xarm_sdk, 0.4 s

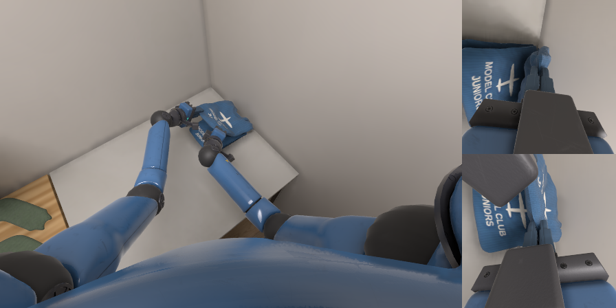R 617 -9 916, 83 -16 -53, 35 -58 74, 7. L 731 65 920, 61 -57 -54, 29 -47 83, 6. Base. Camera 96 -7 1641, 48 -5 -87, -11 -99 0
right.set_servo_cartesian([617.2, -9.3, 916.4, 125.7, -24.9, 62.0])
right.set_gripper_position(67)
left.set_servo_cartesian([731.1, 65.0, 919.5, 123.2, -7.1, 42.3])
left.set_gripper_position(57)
base.move(0.0, 0.0, 0.0)

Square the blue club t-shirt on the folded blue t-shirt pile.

right.set_servo_cartesian([605.1, 10.9, 889.0, 125.0, -24.8, 62.5])
right.set_gripper_position(59)
left.set_servo_cartesian([718.9, 85.3, 891.3, 123.1, -7.1, 42.3])
left.set_gripper_position(56)
base.move(0.0, 0.1, 0.0)
